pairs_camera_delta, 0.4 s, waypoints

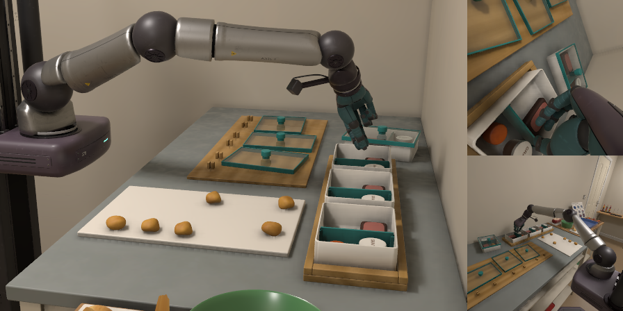R 278 -28 1369, 38 92 8, 12 -14 98, 13, tips 15 33 125, 23 60 126, 6 61 125, -10 40 66, -21 39 59. Base. Camera 1322, 0 -96 -30

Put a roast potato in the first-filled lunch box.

position x=+0 y=+0 z=+0 rotation rx=+0.2 ry=+0.0 rz=+0.0 grip=+9 thumb thumb_x=+0 thumb_y=-10 thumb_z=+2 index index_x=+0 index_y=+14 index_z=+3 middle middle_x=-1 middle_y=-6 middle_z=-4 ring ring_x=+0 ring_y=+0 ring_z=+0 little little_x=+1 little_y=+0 little_z=+0 | base forward=+0 left=+0 turn_left=+0.0
